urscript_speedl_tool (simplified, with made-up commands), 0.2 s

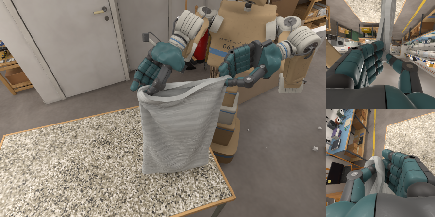R -69 448 491, -56 62 -55, -37 41 84, 1, tips 0 -13 178, 43 14 183, 14 14 183, -14 14 183, -43 14 183. L 217 428 544, -91 37 -19, 24 8 -97, 0, tips 0 24 180, 43 -2 183, 14 -2 183, -14 -2 183, -43 -2 183. Camera 1049, -2 74 68, 100 3 0

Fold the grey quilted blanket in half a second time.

right: speedl(in_tool([0.021, -0.014, -0.022, 0.05, 0.04, 0.00]), a=5)
right: rq_move(255)
right: set_thumb([0.000, 0.000, 0.000])
right: set_index([0.000, 0.000, 0.000])
right: set_middle([0.000, 0.000, 0.000])
right: set_ring([0.000, 0.000, 0.000])
right: set_little([0.000, 0.000, 0.000])
left: speedl(in_tool([-0.032, 0.000, -0.013, 0.00, -0.02, 0.04]), a=5)
left: rq_move(255)
left: set_thumb([0.000, 0.000, 0.000])
left: set_index([0.000, 0.000, 0.000])
left: set_middle([0.000, 0.000, 0.000])
left: set_ring([0.000, 0.000, 0.000])
left: set_little([0.000, 0.000, 0.000])
